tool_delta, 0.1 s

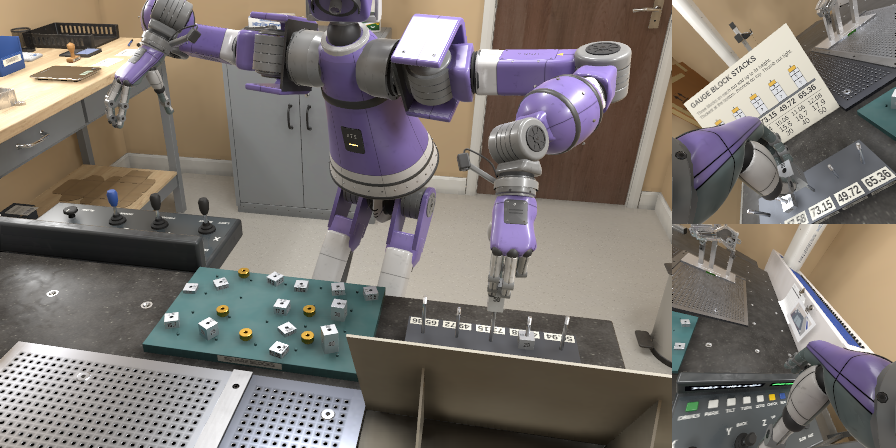R -409 422 1243, 0 100 0, -73 0 -68, 96, tips 15 -12 123, 21 106 124, 4 106 125, -13 107 122. L 247 553 801, 0 100 1, 17 -1 99, 19, tips 15 -30 125, 24 -63 126, 6 -64 125, -10 -43 56. Camera 695, -1 48 87, 100 1 0

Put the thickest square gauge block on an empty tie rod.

R500500500 L500500522500500500485t502485495i499508498m499507497r500500500
